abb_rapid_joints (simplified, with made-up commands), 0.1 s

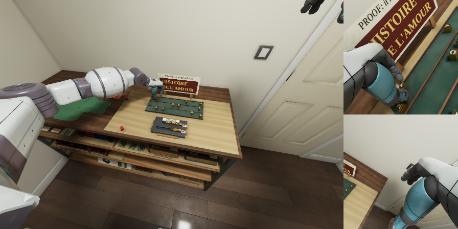R joints 113 56 -55 108 -102 105 -134, 631 -289 583, 0 0 -100, 100 0 0, 119, tips 21 -14 152, 30 130 154, 6 130 155. L joints 86 49 -85 82 72 -37 7, 849 263 50, 10 -1 -99, -86 50 -9, 11, tips 22 -36 154, 24 -80 155, 8 -54 93. Torso joints 531. Base. Head 12 47. Camera 153 16 626, 66 14 -74, 20 -98 0
T_ROB_R: MoveAbsJ [113.4,56.2,-54.7,108.3,-101.7,104.7,-134.4], v10, fine, tool0;
T_ROB_R: g_MoveTo 119.0;
T_ROB_R: Set_thumb [21.3,-13.6,151.9];
T_ROB_R: Set_index [30.0,129.6,153.6];
T_ROB_R: Set_middle [5.7,130.3,154.5];
T_ROB_L: MoveAbsJ [85.9,49.1,-84.9,81.9,71.7,-36.7,6.8], v10, fine, tool0;
T_ROB_L: g_MoveTo 10.7;
T_ROB_L: Set_thumb [21.9,-36.0,153.7];
T_ROB_L: Set_index [23.7,-80.0,154.6];
T_ROB_L: Set_middle [8.3,-54.2,92.8];
Set_torso [530.8];
Set_base [0.0,0.0,0.0];
Set_head [11.7,47.3];

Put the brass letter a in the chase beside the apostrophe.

T_ROB_R: MoveAbsJ [113.4,56.2,-54.7,108.2,-101.7,104.6,-134.4], v20, fine, tool0;
T_ROB_L: MoveAbsJ [85.7,49.0,-84.9,81.7,71.5,-36.6,6.8], v30, fine, tool0;
T_ROB_L: g_MoveTo 11.0;
T_ROB_L: Set_thumb [22.2,-35.5,153.4];
T_ROB_L: Set_index [23.6,-79.5,154.4];
T_ROB_L: Set_middle [8.3,-54.4,92.6];
Set_base [0.1,0.0,0.0];
